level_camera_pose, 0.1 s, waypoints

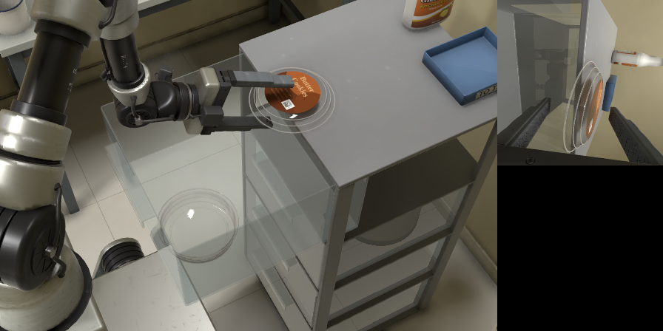R 42 1049 892, 90 35 28, 33 -94 10, 100. Camera 1269, -1 81 58, 100 1 0
R511762473590535528533406510100

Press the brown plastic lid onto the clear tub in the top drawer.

R510762473590535528533406510060
